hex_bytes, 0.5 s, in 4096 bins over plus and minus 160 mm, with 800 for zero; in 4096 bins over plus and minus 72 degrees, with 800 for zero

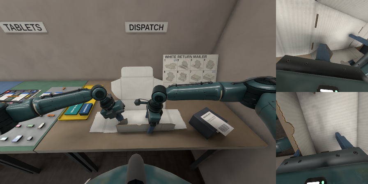R 58 451 298, -16 99 -2, -4 2 100, 87. L -84 439 302, 44 89 -10, 90 -43 6, 0. Base. Head -1 38. Camera 1288, 0 61 79, 100 0 0

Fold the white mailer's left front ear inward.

8008008008008008003396DA8C989278B7AC7F4FE5800800800800800
